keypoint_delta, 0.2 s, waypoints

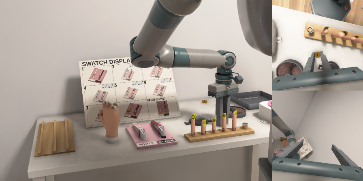R 518 -64 1238, -90 7 44, 38 -40 84, 128. L 335 482 1246, 0 100 0, -83 0 -56, 25. Camera 498, -1 26 97, 100 4 0

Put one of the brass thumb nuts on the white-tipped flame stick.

R499500500501500500501500500 L500476499521499515480499488
